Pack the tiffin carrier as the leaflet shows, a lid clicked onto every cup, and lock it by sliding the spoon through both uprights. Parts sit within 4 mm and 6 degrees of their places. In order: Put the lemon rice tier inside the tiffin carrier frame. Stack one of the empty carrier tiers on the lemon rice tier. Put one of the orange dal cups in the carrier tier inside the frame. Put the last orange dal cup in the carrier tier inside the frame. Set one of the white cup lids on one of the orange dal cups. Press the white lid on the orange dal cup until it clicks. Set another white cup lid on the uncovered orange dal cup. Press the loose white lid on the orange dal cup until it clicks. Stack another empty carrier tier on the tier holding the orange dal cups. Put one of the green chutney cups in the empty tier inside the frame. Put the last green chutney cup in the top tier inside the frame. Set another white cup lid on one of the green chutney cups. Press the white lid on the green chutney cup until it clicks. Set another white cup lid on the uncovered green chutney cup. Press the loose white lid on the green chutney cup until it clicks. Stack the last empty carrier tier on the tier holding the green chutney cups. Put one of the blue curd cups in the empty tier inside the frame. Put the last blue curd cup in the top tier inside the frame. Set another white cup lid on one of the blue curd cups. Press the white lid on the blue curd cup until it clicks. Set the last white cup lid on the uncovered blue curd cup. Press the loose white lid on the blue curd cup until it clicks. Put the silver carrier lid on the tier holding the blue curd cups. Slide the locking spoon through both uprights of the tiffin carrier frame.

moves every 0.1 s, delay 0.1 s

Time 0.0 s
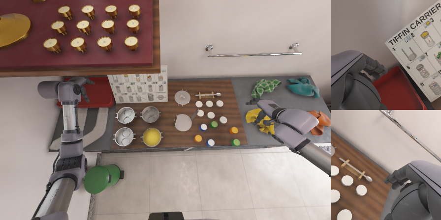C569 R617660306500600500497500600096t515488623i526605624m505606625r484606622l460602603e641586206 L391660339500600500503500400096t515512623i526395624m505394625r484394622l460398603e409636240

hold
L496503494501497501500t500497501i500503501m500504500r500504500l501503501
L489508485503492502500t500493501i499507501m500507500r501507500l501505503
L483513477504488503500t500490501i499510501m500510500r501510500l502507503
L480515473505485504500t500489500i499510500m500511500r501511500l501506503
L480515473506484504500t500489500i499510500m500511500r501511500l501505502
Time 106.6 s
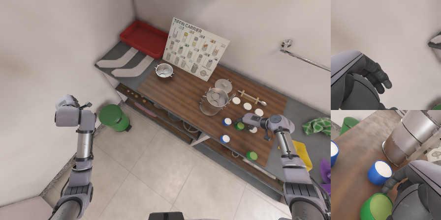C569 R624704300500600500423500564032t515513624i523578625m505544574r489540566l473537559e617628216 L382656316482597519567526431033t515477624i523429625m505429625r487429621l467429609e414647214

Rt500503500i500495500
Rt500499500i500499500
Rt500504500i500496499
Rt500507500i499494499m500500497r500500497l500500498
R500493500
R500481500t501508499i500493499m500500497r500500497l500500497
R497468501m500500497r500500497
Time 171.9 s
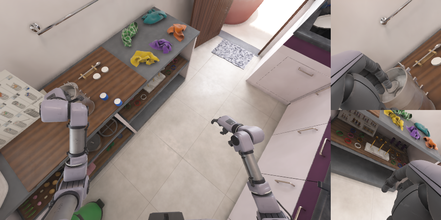C569 R580691294500600500451500587040t515509624i524585626m505543574r489540566l473537559e597643192 L382641316482597518567526431033t516477625i523429625m505430625r487429622l467428609e411645221

B503493512
B504490518
B505487523
B506484528
B507482532
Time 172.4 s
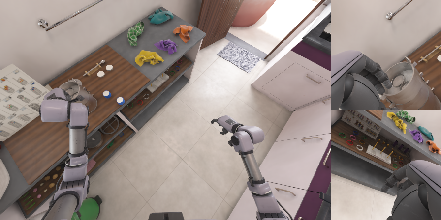C569 R580691294500600500451500587040t515509624i524585626m505543574r489540566l473537559e596643191 L382641316482597518568526431033t516477625i523429625m505430625r487429622l467428609e410645221

B509480537
B510478541
B511475546
B512472551
B514469555
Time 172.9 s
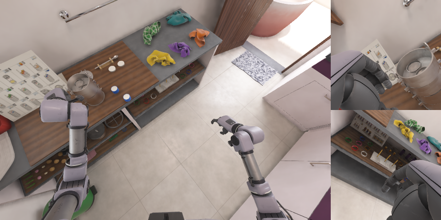C569 R580691293500600500451500587040t515509624i524585626m505543574r489540566l473537559e596643190 L382641316482597518568526431033t516477625i523429625m505430625r487429622l467428609e409645222

B515468559
B515466562
B516465565
B517463567
B518462570
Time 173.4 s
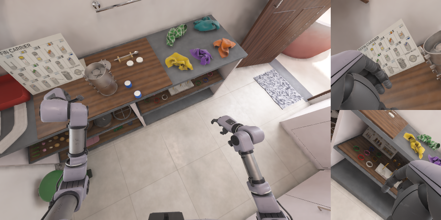C569 R580691293500600500451500587040t515509624i524585626m505543574r489540566l473537559e595643190 L383642316482597518568526431033t516477625i523429625m505430625r487429622l467428609e409645222

B519459575
B520459577
B520458578
B521456581
B521456581
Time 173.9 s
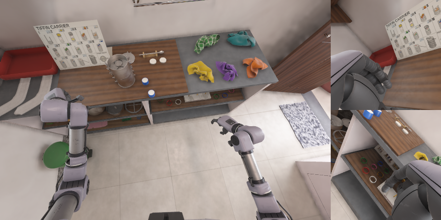C569 R580691294500600500451500587040t515509624i524585626m505543574r489540566l473537559e594643189 L382641316482597518568526431033t516477625i523429625m505430625r487429622l467428609e409645223

B521456582
B522455584
B522454585
B522453587
B522454585
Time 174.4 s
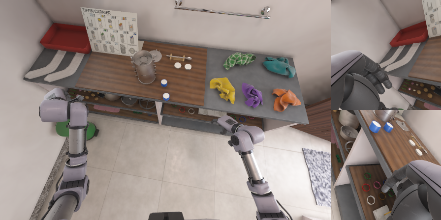C569 R580691294500600500451500587040t515509624i524585626m505543574r489540566l473537559e594643188 L382641316482597518568526431033t516477625i523429625m505430625r487429622l467428609e408645223

B522454584
B522455583
B522455583
B521456582
B521456581
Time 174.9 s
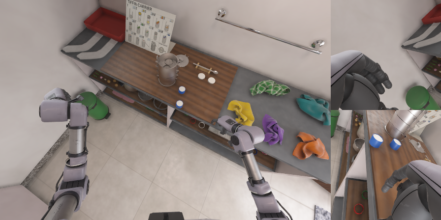C569 R580691293500600500451500587040t515509624i524585626m505543574r489540566l473537559e594643189 L382641316482597518568526431033t516477625i523429625m505430625r487429622l467428609e409645223

B520458578
B520458578
B519459576
B518461572
B517463569
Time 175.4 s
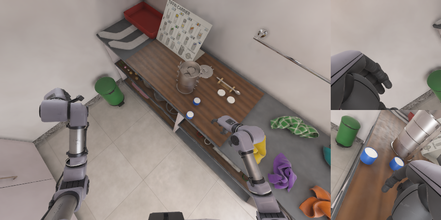C569 R580691294500600500451500587040t515509624i524585626m505543574r489540566l473537559e595643189 L383641316482597518568526431033t516477625i523429625m505430625r487429622l467428609e409645222

B517464567
B516465564
B515467559
B514470555
B512472551
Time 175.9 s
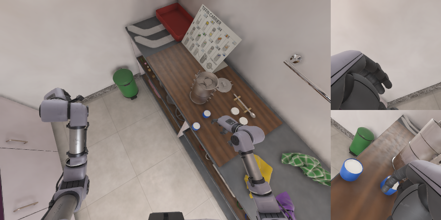C569 R580691294500600500451500587040t515509624i524585626m505543574r489540566l473537559e595643190 L383641316482597518568526431033t516477625i523429625m505430625r487429622l467428609e409645222

B511474547
B510476542
B509478539
B508481535
B507485529
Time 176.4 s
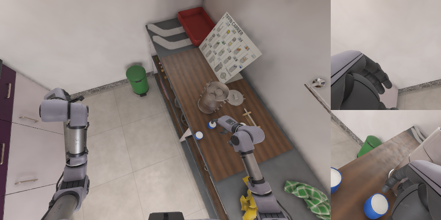C569 R580691294500600500451500587040t515509624i524585626m505543574r489540566l473537559e596643191 L383641316482597518568526431033t516477625i523429625m505430625r487429622l467428609e410645221

B506487525
B504489519
B503492514
B502495509
hold
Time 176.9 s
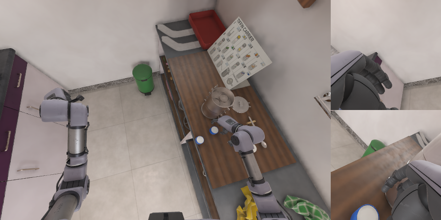C569 R580691294500600500451500587040t515509624i524585626m505543574r489540566l473537559e597643192 L383642316482597518568526431033t516477625i523429625m505430625r487429622l467428609e410645221

hold
hold
hold
hold
R502509498
R503518497500501500500
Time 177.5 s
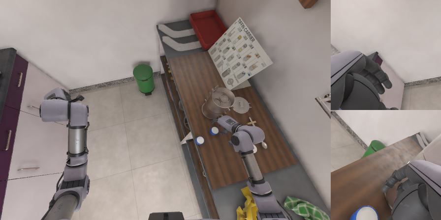C569 R580691294500600500451500587040t515509624i524585626m505543574r489540566l473537559e597643193 L382641316482597518568526431033t516477625i523429625m505430625r487429622l467428609e411645221

R502521497
R501520498
R501518499
R500515500
R500509500
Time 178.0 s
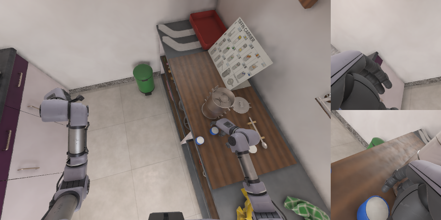C569 R581701292500600500451500587040t515509624i524585626m505543574r489540566l473537559e593644192 L382641316482597518568526431033t516477625i523429625m505430625r487429622l467428609e411645221

R500503500
hold
hold
Ri500498500
Rt500504500i499495500
hold
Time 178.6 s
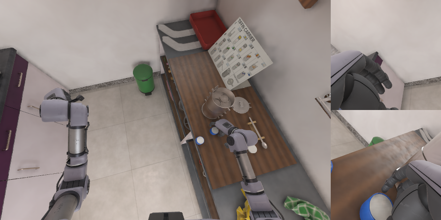C569 R581704292500600500451500587040t515509624i524584626m505543574r489540566l473537559e592645192 L382641316482597518568526431033t516477625i523429625m505430625r487429622l467428609e411645221

Ri499495500
Rt500503500i499495500
Ri499495500
Rt500503500i499495500
Rt500503500i499495500
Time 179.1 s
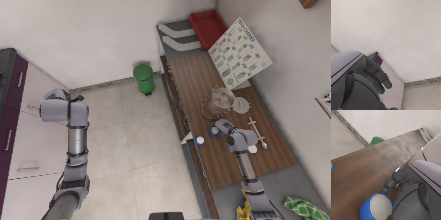C569 R581704292500600500451500587031t515513624i523576626m505543574r489540566l473537559e592645192 L382641316482597518568526431033t516477625i523429625m505430625r487429622l467428609e411645221

Rt500499500i500499500
Rt501504500i500495499m500500499r500500499l500500499
R500498500t501508499i500493498m500500497r500500497l500500497
R500487500
R500475500t501509499i500493499m500500497r500500497
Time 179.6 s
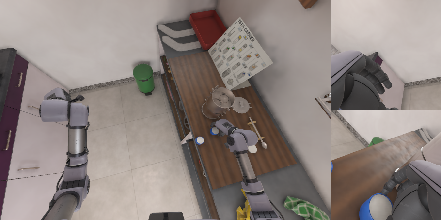C569 R581703292500600500451500587029t515514624i523573625m505544572r489540564l473537558e592645192 L382641316482597518568526431033t516477625i523429625m505430625r487429622l467428609e411645221

R497462501m500500497r500500497l500500498
R491456503m500500497l500500498
R482454505m500500497r500500497l500500498
R476457507
R473459508m500500497r500501498l500501498
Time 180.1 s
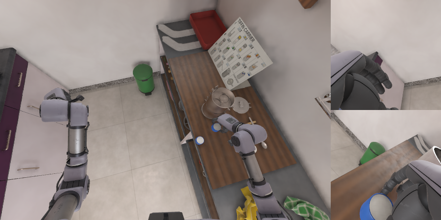C569 R576681294500600500451500587029t515515624i523574626m505544568r489540560l473537555e597643193 L383642316482597518568526431033t516477625i523429625m505430625r487429622l467428609e411645221

R473461510
R474461515
R477462521m500501499r500501499l500501499
R482464529
R487467535
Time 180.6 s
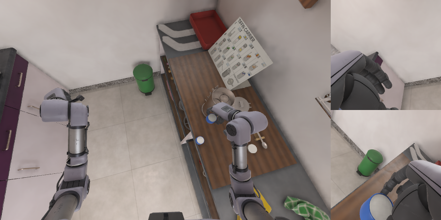C569 R562660302500600500452500588029t515515624i523574626m505544565r488542558l473539553e578651209 L382641316481597518568526431033t516477625i523429625m505430625r487429622l467428609e411645221

R498473538
R509479538
R522488532
R530496526
R534501522
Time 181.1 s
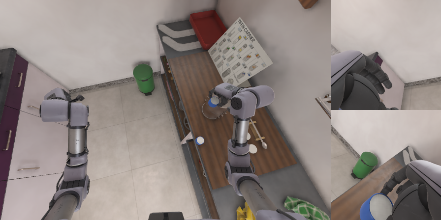C569 R566649321500600500451500587029t515515624i523574626m505545565r488542558l472539552e576647234 L382641316482597518568526431033t516477625i523429625m505430625r487429622l467428609e411645221

R536502521
R536501520
R536501520
R529501517
R521501513
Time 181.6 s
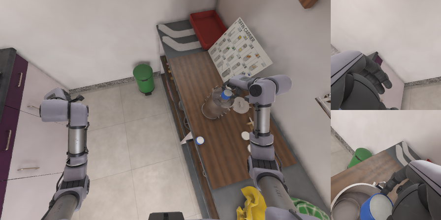C569 R586649332500600500451500587029t515515624i523574626m505545565r488542558l472539552e595637240 L383641316482597518568526431033t516477625i523429625m505430625r487429622l467428609e411645221

R511501507
R504500502
hold
hold
R499509499
